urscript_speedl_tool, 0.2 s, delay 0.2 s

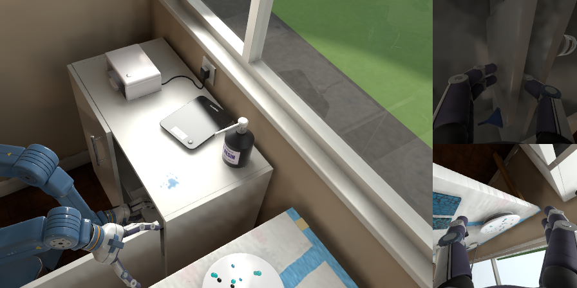R -99 962 415, 69 72 8, 20 -29 94, 126, tips 0 -75 146, 12 74 147, -12 74 147. L -146 1352 769, 79 37 50, -31 93 -20, 27, tips 0 23 145, 12 -21 146, -12 -21 146. Camera 1401, 7 77 63, 100 -9 0

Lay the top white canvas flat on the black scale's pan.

speedl(in_tool([0.000, 0.000, 0.000, 0.00, 0.00, 0.00]), a=5) # right
rq_move(0) # right
set_thumb([0.000, 0.000, 0.000]) # right
set_index([0.000, 0.000, 0.000]) # right
set_middle([0.000, 0.000, 0.000]) # right
speedl(in_tool([0.000, -0.016, -0.019, 0.33, 0.00, 0.01]), a=5) # left
rq_move(255) # left
set_thumb([0.000, -0.085, -0.042]) # left
set_index([0.000, 0.069, -0.027]) # left
set_middle([0.000, 0.069, -0.027]) # left
